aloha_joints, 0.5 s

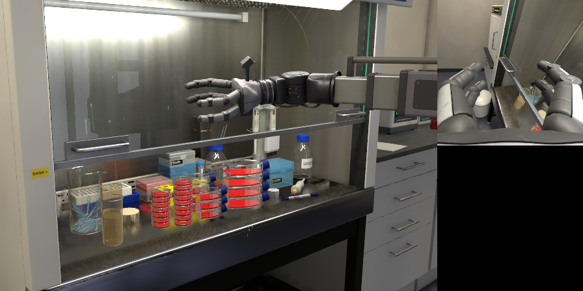R joints -20 48 56 81 -46 -10, 701 422 1190, 42 90 -12, 88 -37 28, 92, tips 18 -54 147, 18 54 147, -18 54 147, -18 -54 147. Torso joints 889. Camera -147 1070 1296, 75 -63 -19, -64 -77 1
[-0.350, 0.048, 0.056, 1.406, -0.795, -0.171, 0.73, 0.018, -0.054, 0.147, 0.018, 0.054, 0.147, -0.018, 0.054, 0.147, -0.018, -0.054, 0.147, 0.889]

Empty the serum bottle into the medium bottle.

[-0.527, 0.051, 0.059, 1.567, -0.303, 0.000, 0.73, 0.018, -0.054, 0.147, 0.018, 0.054, 0.147, -0.018, 0.054, 0.147, -0.018, -0.054, 0.147, 0.889]
